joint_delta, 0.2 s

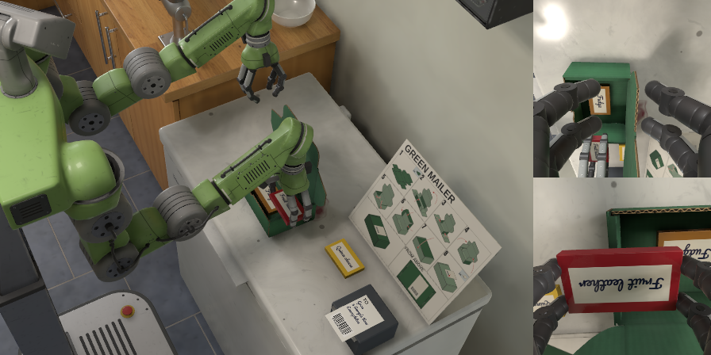R joints -4 1 80 29 56 -143 -27, 556 -165 103, 0 -1 -100, 5 100 -1, 94, tips 19 -57 148, 18 54 147, -18 54 147, -18 -56 147. L joints -5 35 62 22 88 -165 -96, 623 103 231, -1 -21 -98, 100 -4 0, 37, tips 19 27 147, 18 -26 147, -18 -26 146, -18 26 146. Torso joints 703. Base. Camera -55 -1093 1623, 31 53 -79, 88 -48 2

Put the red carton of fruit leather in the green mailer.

R441527489473487522544485t500515501i500475500m500473499r500530499 L500500500500500500500501t500500499i500499501m500500500r500500500 B500500500
